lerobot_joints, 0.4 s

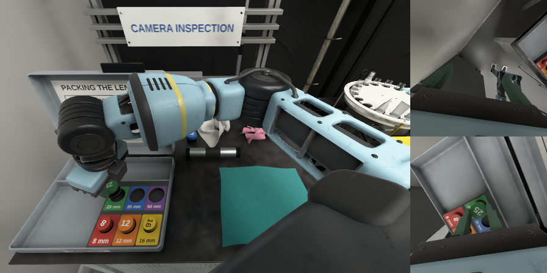R joints 118 11 -87 96 78 -82 40, 495 57 91, 17 18 -97, 72 -69 0, 33. L joints 23 109 27 104 114 -103 22, 400 474 283, 0 0 -100, 0 -100 0, 110. Torso joints 362. Base. Head -30 45. Camera 201 -40 465, 61 -35 -71, -50 -87 0
{"right_j1.pos": 117.5, "right_j2.pos": 10.8, "right_j3.pos": -86.9, "right_j4.pos": 96.3, "right_j5.pos": 78.4, "right_j6.pos": -81.5, "right_j7.pos": 39.9, "right_grip.pos": 30, "left_j1.pos": 23.0, "left_j2.pos": 109.5, "left_j3.pos": 26.7, "left_j4.pos": 103.9, "left_j5.pos": 113.8, "left_j6.pos": -102.7, "left_j7.pos": 22.5, "left_grip.pos": 100, "t1.pos": 361.6, "forward.pos": 0.0, "left.pos": 0.0, "turn_left.pos": 0.0, "pan.pos": -29.9, "tilt.pos": 45.0}

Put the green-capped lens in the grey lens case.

{"right_j1.pos": 117.0, "right_j2.pos": 10.8, "right_j3.pos": -87.2, "right_j4.pos": 96.3, "right_j5.pos": 77.8, "right_j6.pos": -81.1, "right_j7.pos": 39.9, "right_grip.pos": 26, "left_j1.pos": 23.1, "left_j2.pos": 109.4, "left_j3.pos": 26.7, "left_j4.pos": 103.9, "left_j5.pos": 113.8, "left_j6.pos": -102.7, "left_j7.pos": 22.5, "left_grip.pos": 100, "t1.pos": 361.7, "forward.pos": 0.0, "left.pos": -0.1, "turn_left.pos": 0.0, "pan.pos": -29.8, "tilt.pos": 45.0}
